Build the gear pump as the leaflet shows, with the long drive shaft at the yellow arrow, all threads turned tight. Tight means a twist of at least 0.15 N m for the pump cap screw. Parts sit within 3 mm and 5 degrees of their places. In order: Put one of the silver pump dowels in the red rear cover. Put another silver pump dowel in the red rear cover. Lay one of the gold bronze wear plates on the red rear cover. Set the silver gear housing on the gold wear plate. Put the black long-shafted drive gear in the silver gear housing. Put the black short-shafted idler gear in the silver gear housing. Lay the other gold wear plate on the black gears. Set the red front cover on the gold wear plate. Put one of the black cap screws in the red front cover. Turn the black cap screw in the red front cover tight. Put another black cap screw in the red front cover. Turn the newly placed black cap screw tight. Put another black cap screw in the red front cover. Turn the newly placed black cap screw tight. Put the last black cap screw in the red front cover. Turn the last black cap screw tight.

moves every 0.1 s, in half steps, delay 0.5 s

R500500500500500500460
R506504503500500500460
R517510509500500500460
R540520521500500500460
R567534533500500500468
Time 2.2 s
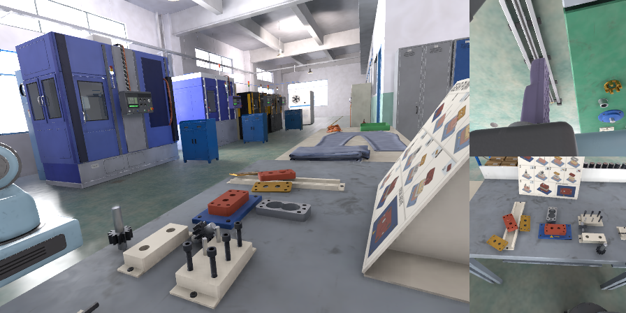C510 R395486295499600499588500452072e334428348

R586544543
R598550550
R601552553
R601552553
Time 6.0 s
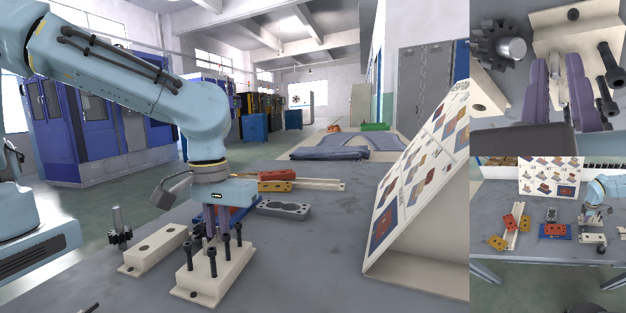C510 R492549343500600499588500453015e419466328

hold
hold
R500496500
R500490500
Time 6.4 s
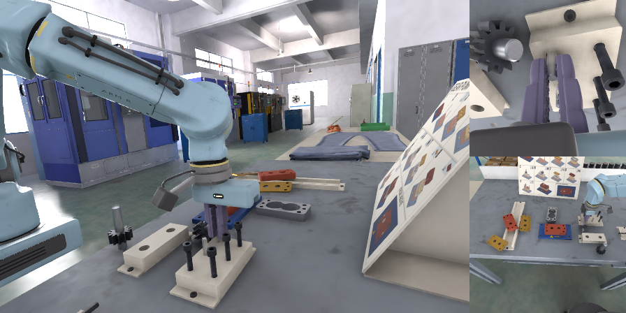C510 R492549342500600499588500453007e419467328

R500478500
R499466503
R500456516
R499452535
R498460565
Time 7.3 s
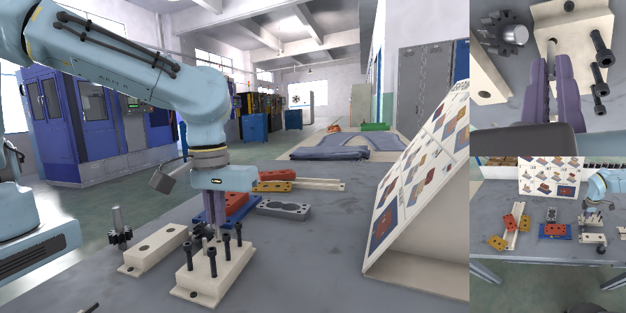C510 R492540345500600499588499453006e417461331

R498518565e519502526
R499518535
R500514516502500499500
R499508503
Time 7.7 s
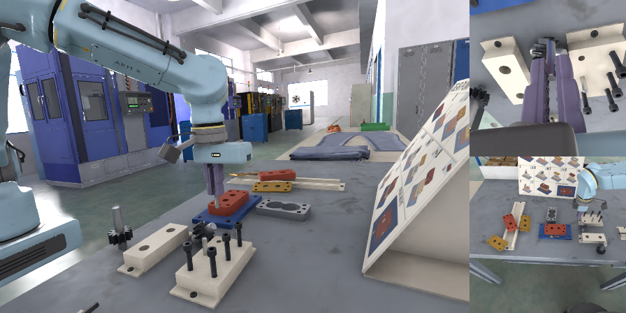C510 R491536365500600499588499453006e421457340

hold
R500500500
hold
hold
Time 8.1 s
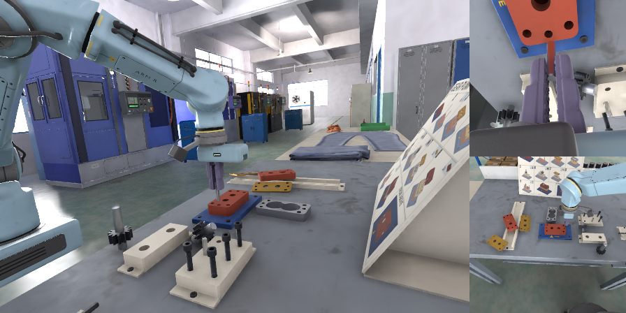C510 R491539377500600499588499453006e425458344

R500502500
R500504500
R500508500
R500512500
R500516500
R500516500
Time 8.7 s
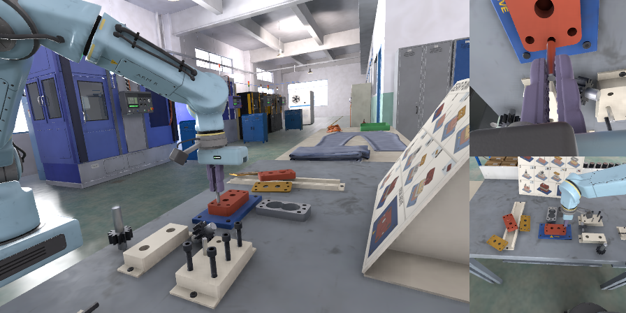C510 R491540378501600500588499453006e425458344

R500514500
R500508500
hold
hold
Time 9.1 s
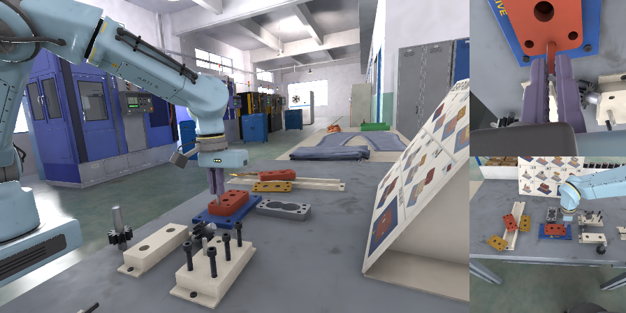C510 R491542378501600500588499453006e426459343

R500506500500500500510
R500506500500500500507
hold
hold
R500498500
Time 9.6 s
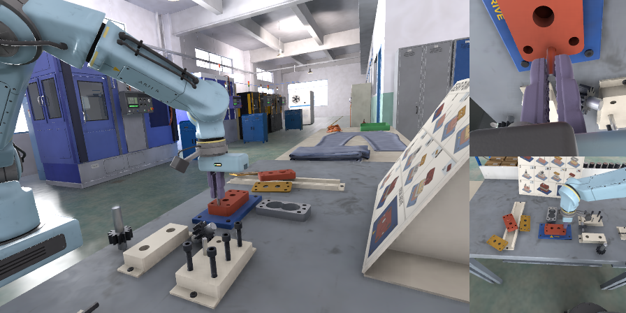C510 R491544378501600500588499453006e426460343

R498494501
R497494502
hold
hold
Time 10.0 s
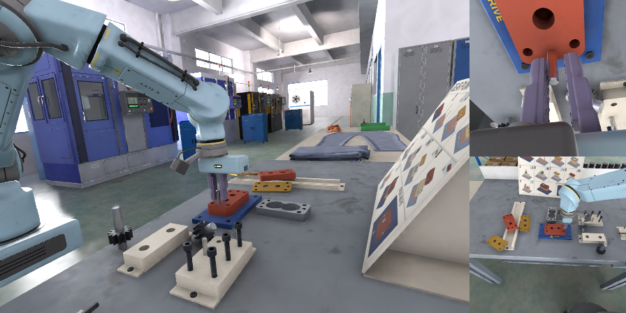C510 R491545378501600500588499453014e426460343

hold
hold
hold
R500496500
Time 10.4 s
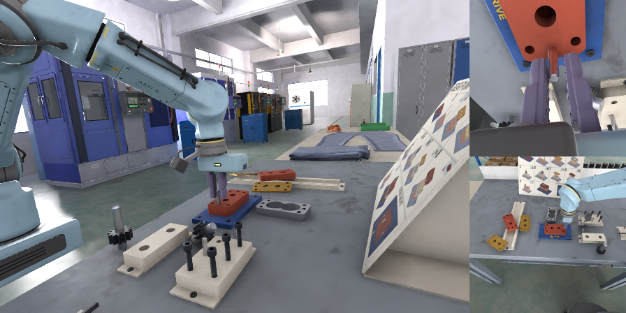C510 R491544378501600500588499453014e426460343

R500488500
R499474498
R500464491
R498462471
R494468446
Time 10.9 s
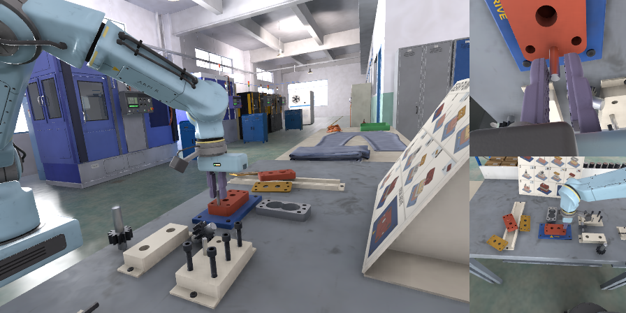C510 R491543378501600500588499453014e426460343

R493482410
R490498381
R490510370
R490514377
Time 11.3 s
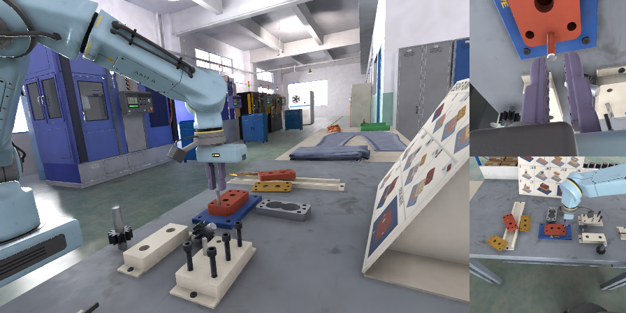C510 R490537375501600500588499453014e422456343

R491522399
R492530426498500501500
R497528458
R499520482
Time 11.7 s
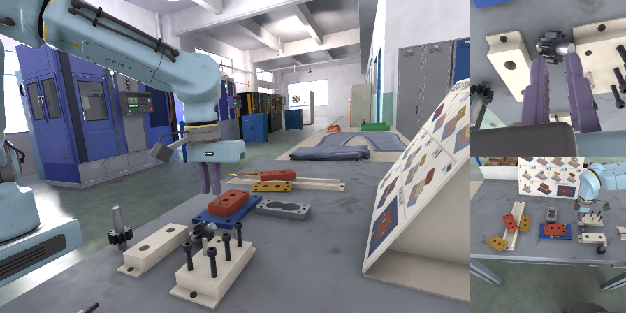C510 R488535351501600500588499453014e415457332

R500508496
hold
hold
R500508500
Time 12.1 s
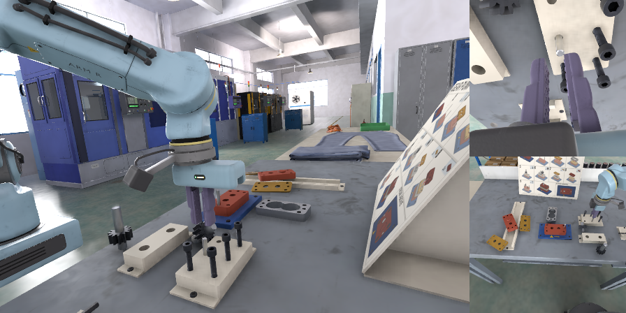C510 R486541335500600499588500453014e412462325

R501514502
R501524502
R500530500
R500526500
R500516500
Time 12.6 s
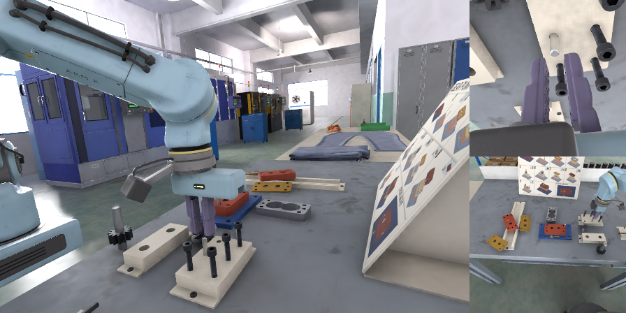C510 R486542334500600499588499453014e412463325

R502506499
R502502496
R503500498
hold
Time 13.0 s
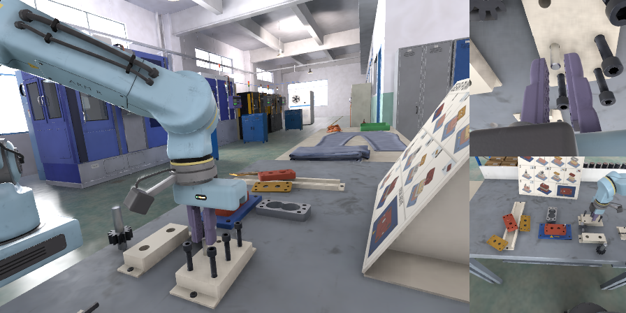C510 R487547334500600499588499453014e413465324

hold
R500500500500500500486
hold
hold
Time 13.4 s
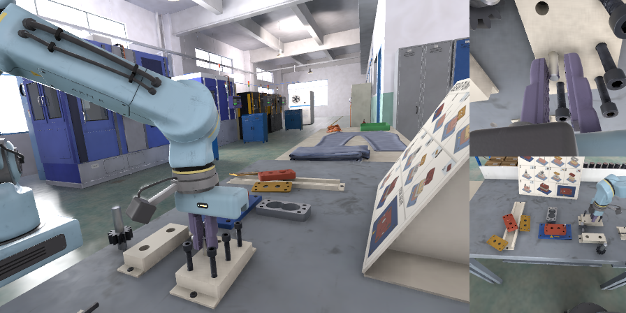C510 R487549334500600499588499453014e414466324

hold
hold
hold
R500496500
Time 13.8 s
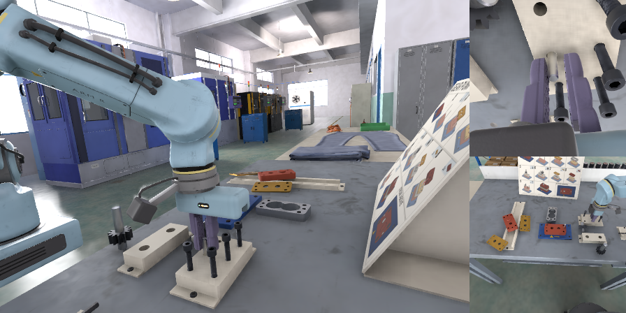C510 R487549334500600499588499453008e414466324

R500490500
R500474500
R500462504e494476513
R504452519e497470523
R511452540
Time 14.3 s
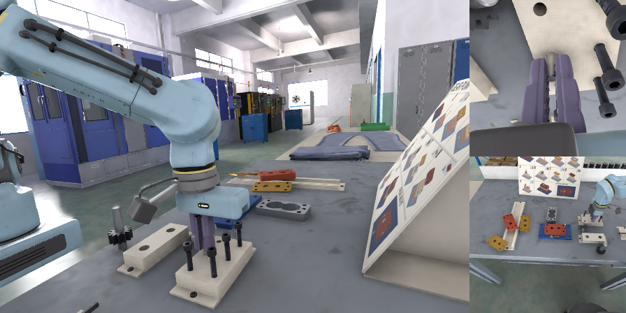C510 R487549334500600499588499453006e414466324

R518464572
R525478601
R527490616
R528498622
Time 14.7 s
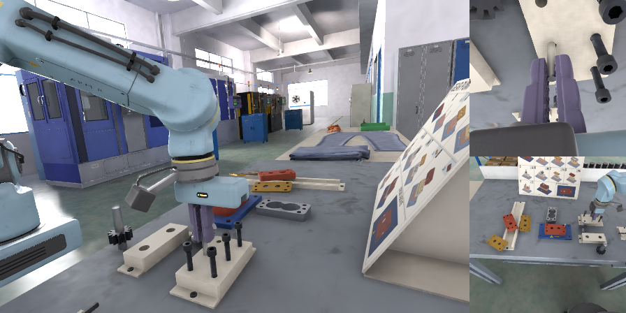C510 R487542335500600499588499453006e413461326

R529500624
R530500626
R529502624
R526508614
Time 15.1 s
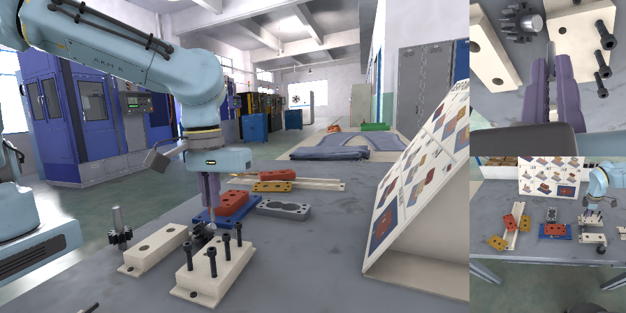C510 R492535352500600499588499453006e419459336

R522514596
R516520569
R508520539
R504514516
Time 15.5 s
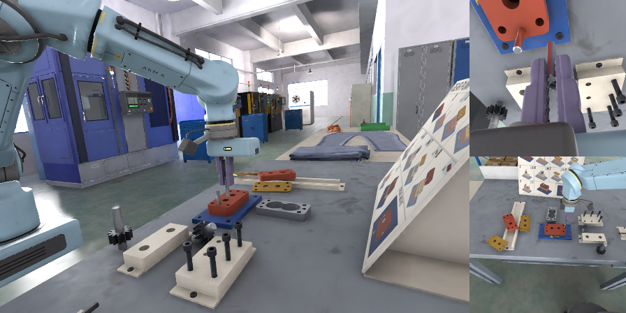C510 R498535380500600499588499453006e430460349

R500506504
hold
hold
hold
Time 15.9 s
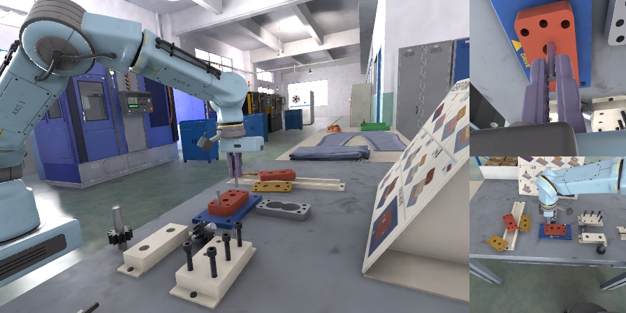C510 R503539398500600499588500453006e437464359

R499502498
R499504498
R499508498
R500512500
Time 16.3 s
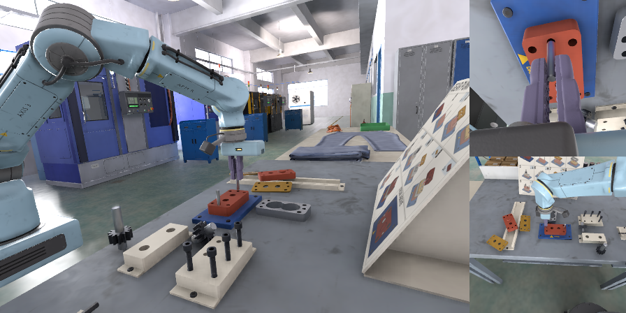C510 R503540399500600500588499453006e438465359

R500514500e504504502
R500516500e504504502
R500514500e503504501
R500508500
R500506500
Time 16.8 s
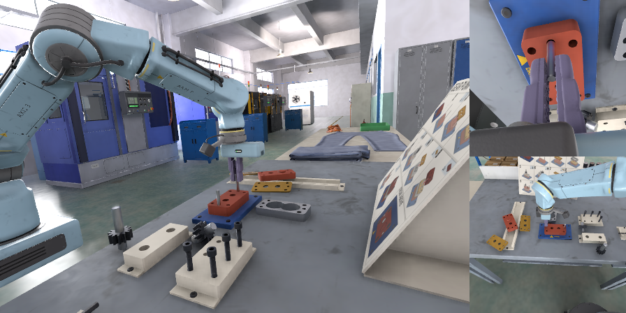C510 R503541399501600500588499453007e438466358

hold
hold
R500506500500500500510
R500506500500500500507
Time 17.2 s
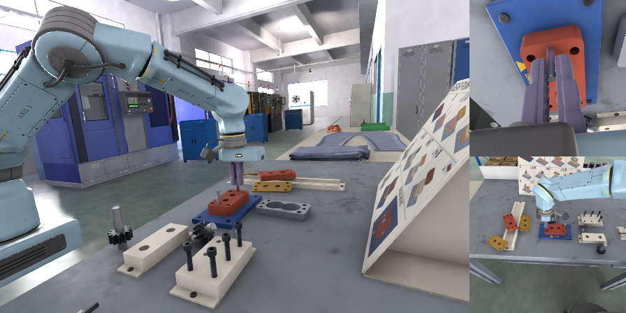C510 R503544399501600500588499453006e439466359

hold
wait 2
R497496499
R496494500
hold
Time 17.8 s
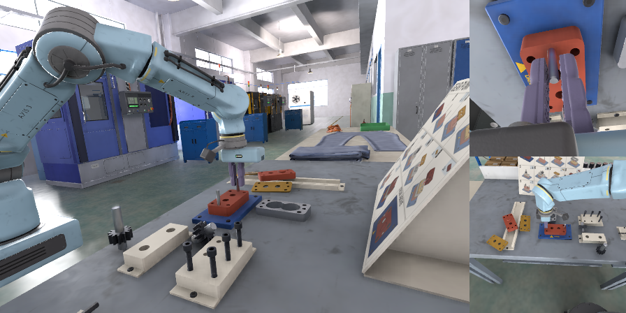C510 R503545399501600499588499453014e439467359

hold
hold
R500496500
R500490500
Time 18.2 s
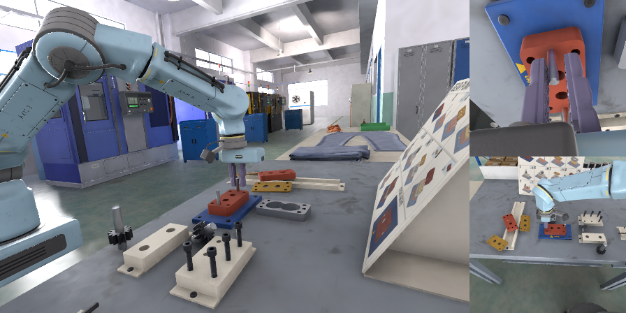C510 R502544399501600499588499453014e438466359

R500478500
R503468501500498500540
R510464506502484499540
R519466510501468497540
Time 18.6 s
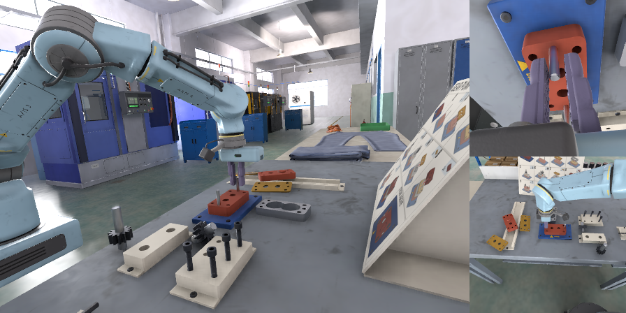C510 R502544399501600499588499453014e438466359

R532482516499446494540
R542496522497428490500
R551508524497416490500
R552514526499410489500
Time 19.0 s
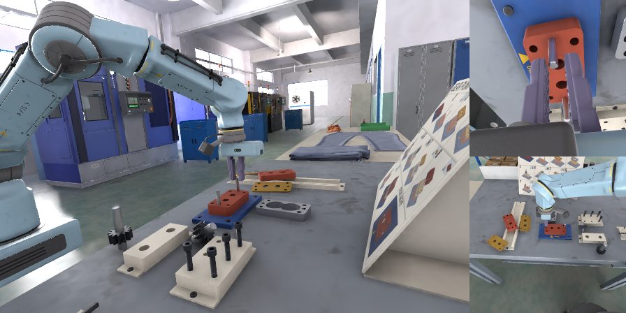C510 R503538399501600500589499455020e437463359

R547522526503408489500
R542528525503408489500
R537536520506410490500
R532542521507414492500
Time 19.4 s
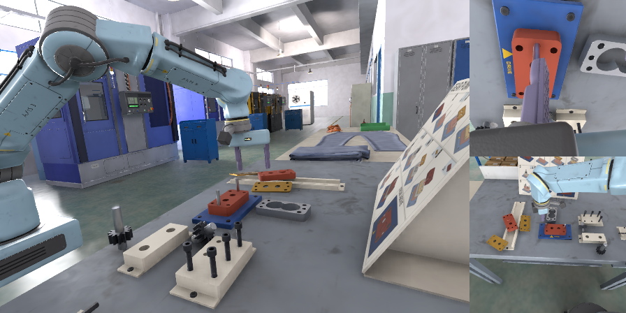C510 R510535403506600500600494498066e441468363

R525544516507430492500
R518538515505448493500
R511526507502468496500
R505518504500486500500
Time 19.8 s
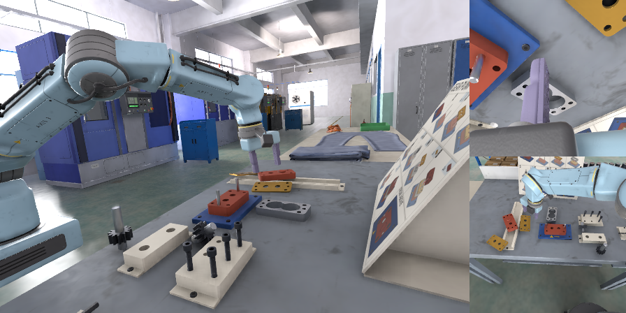C510 R520540409512599507577486562066e447478364

hold
R500502500500500500500
hold
hold
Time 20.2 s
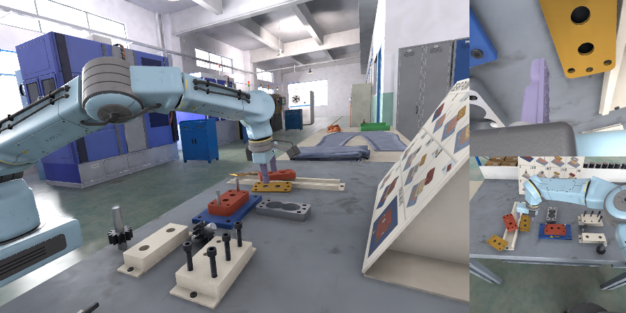C510 R526549412511598517539480590066e450488365

R501506502
R501512502
R504518502
R505522504502500499500
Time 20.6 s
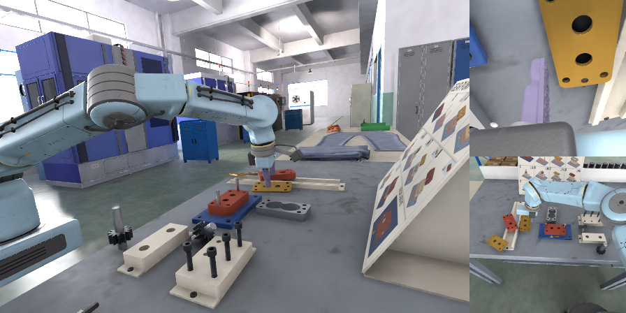C510 R526550412511598517536480591066e451489365

R503520505
R502512503
hold
R499502503
R499500503500500500460
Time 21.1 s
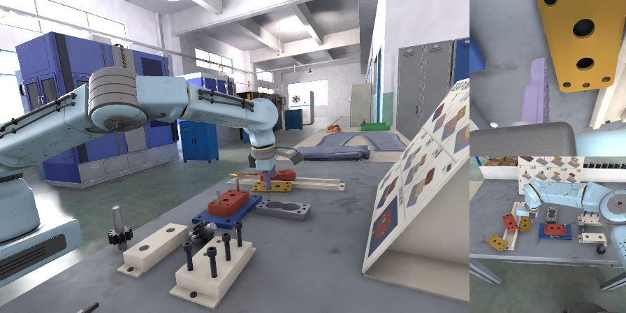C510 R527553412511598517536480591066e452491366

R501498502500500500460
R500500500500500500460
R500500500500500500460
R500500500500500500490
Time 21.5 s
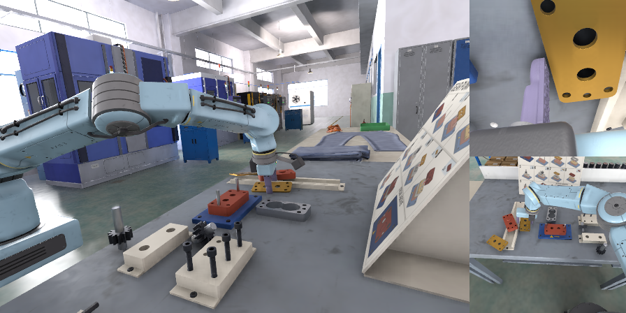C510 R527555413511598518536480591066e452492366

R500500500500500500490
R500500500500500500490
hold
hold
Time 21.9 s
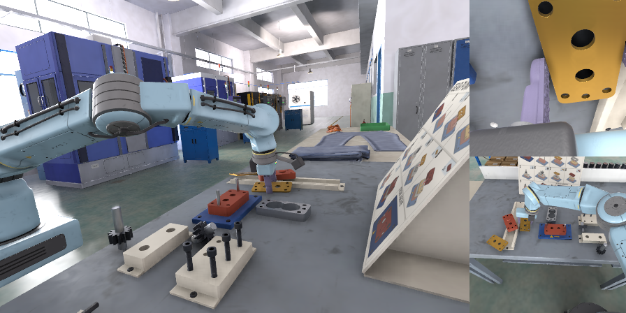C510 R527555413511598518536480591058e452492366

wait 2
R500494500
R500486500
R496470498500508500500
R491454492498520501500
R478434482498542504500
R466424476494564506500e467420491
R454430468493578508500e458410494
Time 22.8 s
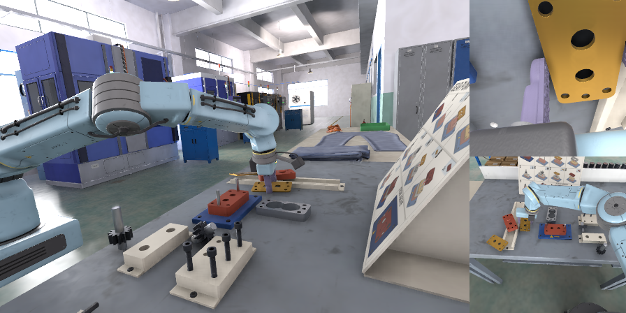C510 R527554413511598517536480591058e452491366

R445438464496588509500e454412492
R436458456497590511500
R428474451497592511500
R424490451500594512500
